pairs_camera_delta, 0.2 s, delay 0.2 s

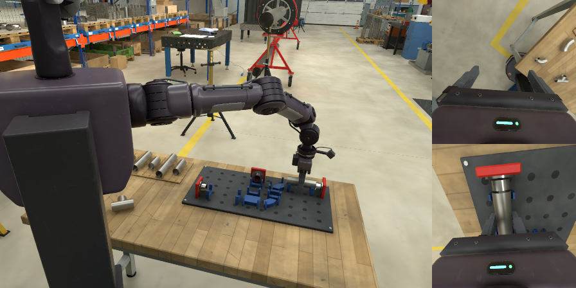R 334 151 1201, -3 90 44, -26 42 -87, 33. L -792 -69 1003, -3 90 44, 95 -12 30, 110. Base. Camera 713, 3 -90 -44

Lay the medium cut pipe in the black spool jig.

R: position x=+1 y=+8 z=+4 rotation rx=+0.1 ry=+0.1 rz=-0.1 grip=+13 | L: position x=+0 y=+0 z=-1 | base forward=+0 left=+0 turn_left=+0.0
